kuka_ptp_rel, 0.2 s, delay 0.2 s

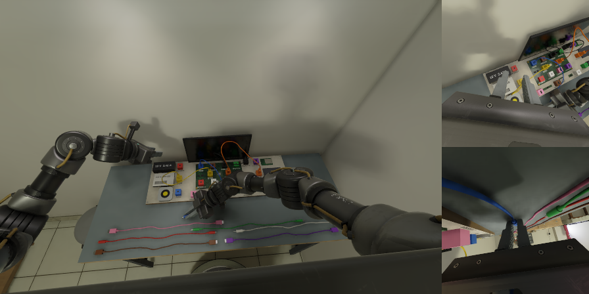R joints 45 2 -100 52 -28 19 -153, 392 115 15, -20 76 -62, -97 -26 0, 10. L joints 34 36 -31 103 -70 -38 77, 580 218 241, 50 -36 -79, -58 -81 0, 30. Torso joints 917. Base. Head -5 52. Camera 124 -7 826, 61 -5 -79, -9 -100 0

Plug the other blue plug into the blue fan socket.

R: PTP_REL {A1 0.60, A2 1.26, A3 0.58, A4 3.25, A5 -0.41, A6 -1.70, A7 0.85}
R: GRIP(0.0)
L: PTP_REL {A1 0.03, A2 -0.04, A3 -0.05, A4 0.15, A5 -0.10, A6 -0.13, A7 0.18}
